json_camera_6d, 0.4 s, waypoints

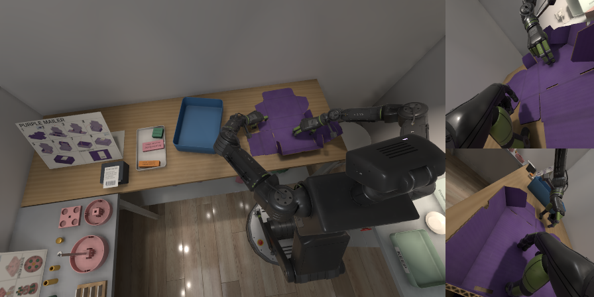R 472 -86 1246, 2 36 93, -100 2 1, 75, tips 15 0 124, 24 90 125, 6 91 125, -10 41 65, -21 40 58. L 229 -148 1281, 36 21 91, -80 56 19, 38, tips 15 -11 115, 15 -85 116, 6 -44 74, -10 -40 66, -22 -39 59. Base. Camera 1130, -3 -41 -91
{"right": {"position": [0.472, -0.086, 1.246], "rotation": [0.010, 0.934, -0.357, -1.000, 0.016, 0.013], "gripper": 0.075, "thumb": [0.015, 0.000, 0.124], "index": [0.024, 0.090, 0.125], "middle": [0.006, 0.091, 0.125], "ring": [-0.010, 0.041, 0.065], "little": [-0.021, 0.040, 0.058]}, "left": {"position": [0.229, -0.148, 1.281], "rotation": [0.469, 0.800, -0.374, -0.805, 0.562, 0.192], "gripper": 0.038, "thumb": [0.015, -0.011, 0.115], "index": [0.015, -0.085, 0.116], "middle": [0.006, -0.044, 0.074], "ring": [-0.010, -0.040, 0.066], "little": [-0.022, -0.039, 0.059]}, "base": [0.000, 0.000, 0.000]}

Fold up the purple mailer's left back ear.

{"right": {"position": [0.476, -0.079, 1.259], "rotation": [0.011, 0.933, -0.358, -0.999, 0.022, 0.027], "gripper": 0.074, "thumb": [0.015, 0.002, 0.124], "index": [0.024, 0.092, 0.125], "middle": [0.006, 0.091, 0.126], "ring": [-0.010, 0.041, 0.065], "little": [-0.021, 0.040, 0.058]}, "left": {"position": [0.255, -0.150, 1.287], "rotation": [0.461, 0.801, -0.383, -0.802, 0.561, 0.207], "gripper": 0.041, "thumb": [0.015, -0.008, 0.115], "index": [0.015, -0.085, 0.116], "middle": [0.006, -0.044, 0.073], "ring": [-0.010, -0.040, 0.066], "little": [-0.021, -0.039, 0.060]}, "base": [0.000, 0.000, 0.001]}
